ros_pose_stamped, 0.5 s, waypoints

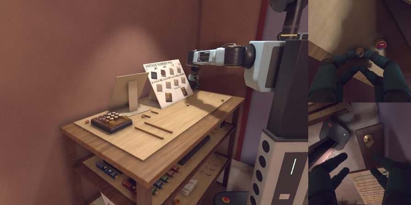R 387 -240 219, -12 -9 -99, 58 -81 0, 49, tips 19 -32 131, 19 32 131, -19 32 131, -19 -32 131. L 653 301 31, 25 3 -97, -9 100 0, 15, tips 18 16 131, 19 -15 131, -19 -7 131, -19 5 131. Base. Camera -834 632 418, 95 -1 -33, -1 -100 0
right_pose: {position: {x: 0.3872, y: -0.2401, z: 0.2187}, orientation: {x: 0.950, y: 0.303, z: -0.071, w: 0.024}}
right_gripper: {position: 0.0485}
right_thumb: {thumb_x: 0.0186, thumb_y: -0.0324, thumb_z: 0.1307}
right_index: {index_x: 0.0186, index_y: 0.0323, index_z: 0.1313}
right_middle: {middle_x: -0.0186, middle_y: 0.0318, middle_z: 0.1311}
right_ring: {ring_x: -0.0186, ring_y: -0.0315, ring_z: 0.1307}
left_pose: {position: {x: 0.6527, y: 0.3005, z: 0.0311}, orientation: {x: -0.045, y: 0.991, z: 0.008, w: 0.125}}
left_gripper: {position: 0.0150}
left_thumb: {thumb_x: 0.0182, thumb_y: 0.0159, thumb_z: 0.1309}
left_index: {index_x: 0.0186, index_y: -0.0153, index_z: 0.1308}
left_middle: {middle_x: -0.0186, middle_y: -0.0070, middle_z: 0.1310}
left_ring: {ring_x: -0.0186, ring_y: 0.0049, ring_z: 0.1313}
base: {forward: 0.0000, left: 0.0000, turn_left: 0.000}

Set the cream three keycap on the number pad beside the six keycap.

right_pose: {position: {x: 0.3873, y: -0.2402, z: 0.2186}, orientation: {x: 0.950, y: 0.303, z: -0.071, w: 0.025}}
right_gripper: {position: 0.0481}
right_index: {index_x: 0.0186, index_y: 0.0324, index_z: 0.1312}
right_middle: {middle_x: -0.0186, middle_y: 0.0319, middle_z: 0.1310}
right_ring: {ring_x: -0.0186, ring_y: -0.0323, ring_z: 0.1307}
left_pose: {position: {x: 0.6486, y: 0.2919, z: 0.0494}, orientation: {x: -0.048, y: 0.990, z: 0.017, w: 0.134}}
left_gripper: {position: 0.0000}
left_thumb: {thumb_x: 0.0182, thumb_y: 0.0033, thumb_z: 0.1265}
left_index: {index_x: 0.0186, index_y: 0.0042, index_z: 0.1226}
left_middle: {middle_x: -0.0186, middle_y: 0.0132, middle_z: 0.1209}
left_ring: {ring_x: -0.0186, ring_y: -0.0157, ring_z: 0.1201}
